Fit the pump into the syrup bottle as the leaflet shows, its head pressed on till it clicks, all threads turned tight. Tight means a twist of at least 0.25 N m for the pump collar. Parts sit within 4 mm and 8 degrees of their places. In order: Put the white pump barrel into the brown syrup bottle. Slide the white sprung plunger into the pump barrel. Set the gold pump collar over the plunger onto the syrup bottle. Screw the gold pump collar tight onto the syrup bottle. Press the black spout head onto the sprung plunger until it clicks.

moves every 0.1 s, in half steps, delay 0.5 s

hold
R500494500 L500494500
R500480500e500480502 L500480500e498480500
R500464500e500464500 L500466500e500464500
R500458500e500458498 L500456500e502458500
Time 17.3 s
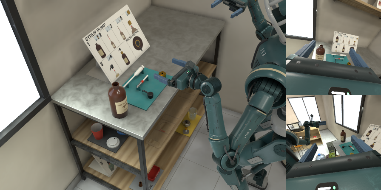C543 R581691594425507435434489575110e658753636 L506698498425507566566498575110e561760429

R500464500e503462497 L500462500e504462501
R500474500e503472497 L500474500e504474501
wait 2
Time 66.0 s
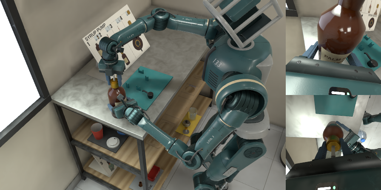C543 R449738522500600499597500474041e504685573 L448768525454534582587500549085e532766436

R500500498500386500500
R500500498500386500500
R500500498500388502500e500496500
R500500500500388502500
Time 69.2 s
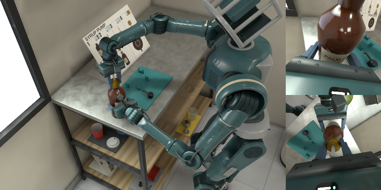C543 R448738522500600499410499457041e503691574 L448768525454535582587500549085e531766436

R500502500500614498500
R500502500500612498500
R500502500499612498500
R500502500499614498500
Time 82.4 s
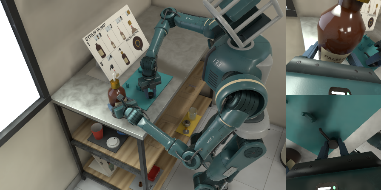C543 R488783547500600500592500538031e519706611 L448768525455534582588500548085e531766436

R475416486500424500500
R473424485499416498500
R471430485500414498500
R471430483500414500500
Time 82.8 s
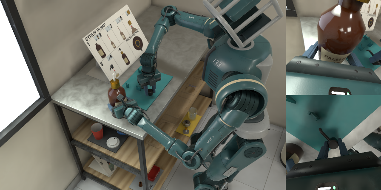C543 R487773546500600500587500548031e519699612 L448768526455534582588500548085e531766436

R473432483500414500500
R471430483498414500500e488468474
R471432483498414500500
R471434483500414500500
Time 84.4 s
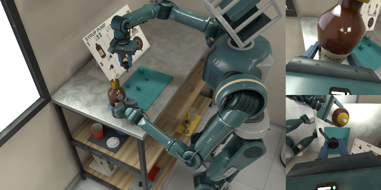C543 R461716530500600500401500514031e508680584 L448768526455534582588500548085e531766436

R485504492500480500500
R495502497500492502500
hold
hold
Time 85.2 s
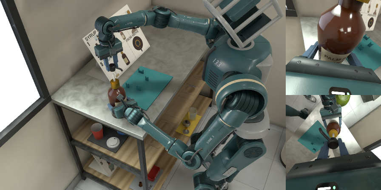C543 R449714522500600500416500445031e505679568 L448768526455534582588500548085e531766436

R500506502500498498500
R498510501
R498526501
R500570502
R502596500
R500566500
R498500501500500498500 L498502500
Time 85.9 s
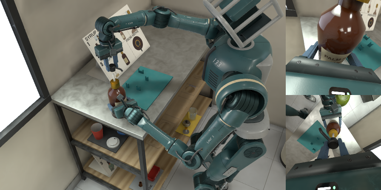C543 R448715522500600500417500445031e505680567 L448768526455534582588500548085e531766436

hold
hold
hold
hold
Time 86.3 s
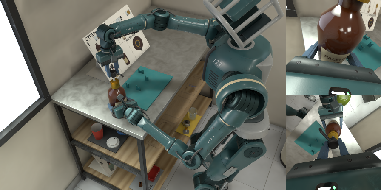C543 R449724522499600499417499445031e504685571 L448768526455534582588500548085e531766436

hold
R500492500502502500500
R500486498
R500488500
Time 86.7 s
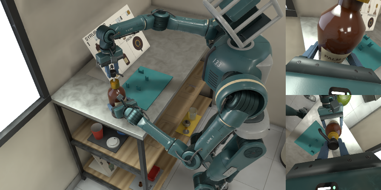C543 R448724523500600500417500445030e504685571 L448768526455534582588500548085e531766436

R500492500
hold
hold
hold
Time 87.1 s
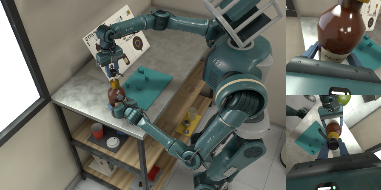C543 R448722523500600500416500446030e504683570 L448768526455534582588500548085e531766436

R500500500
R500508500
R500512500
R500514500500500500520 L500502500500500500525
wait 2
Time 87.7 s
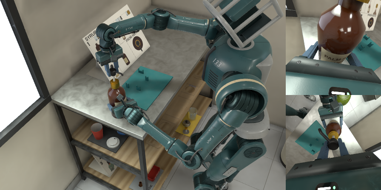C543 R448722523500600501416500446030e504683570 L448768526455534582588500548085e531766436

hold
hold
hold
R500498500 L502498499
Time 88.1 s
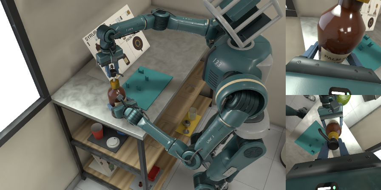C543 R448724523500600501416500445038e504684571 L448769525455535582588500548089e531766436

R500484500 L507494487
R504466501 L515488473
R517450504 L526480453
R535442509 L534474438
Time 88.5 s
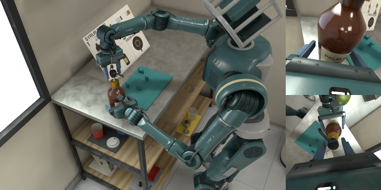C543 R448724523500600501416500446050e504684571 L448769525455534582588500548110e531766436

R555448518e517464547 L537470431
R569464521e526456562 L537472435
R561482519e526462554 L529478447
R544490513e518476535 L519484464
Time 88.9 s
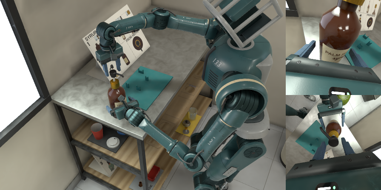C543 R450717523500600500416500445050e505681571 L451766520455534582588500548110e534766431

R521496507 L509492482
R506500501
hold
R500500500
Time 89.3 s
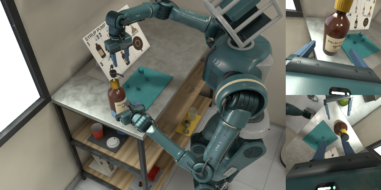C543 R462709527499600501416499446050e509673582 L459760506454534582587500548110e541765418

hold
hold
hold
hold
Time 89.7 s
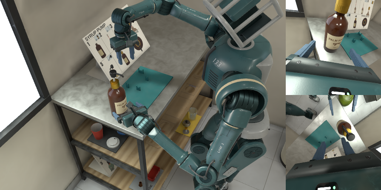C543 R465708528499600501416500446050e511672584 L460759504455534582588500548110e542765416

hold
hold
hold
hold
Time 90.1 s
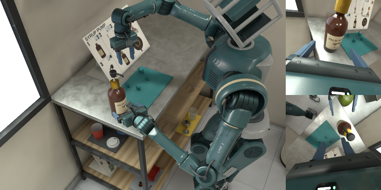C543 R465708528500600501416500445050e511672584 L460759504455534582588500548110e542765416

hold
hold
hold
hold
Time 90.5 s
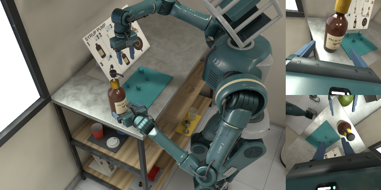C543 R465708528500600501416500446050e511672584 L460759504455534582588500548110e542765416

done
